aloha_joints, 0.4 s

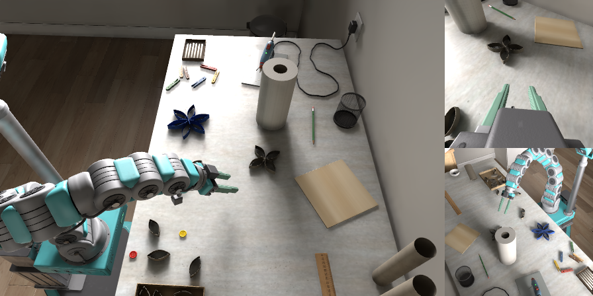R joints -21 -4 24 26 -47 16 1, 566 80 77, 61 34 -72, 49 -87 0, 38. Torso joints 215. Camera 568 -392 895, -3 59 -81, 100 5 0
[-0.363, -0.066, 0.411, 0.448, -0.816, 0.283, 0.020, 0.48, 0.215]

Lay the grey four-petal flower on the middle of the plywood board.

[-0.492, -0.021, 0.357, 0.424, -0.748, 0.258, 0.054, 0.48, 0.215]
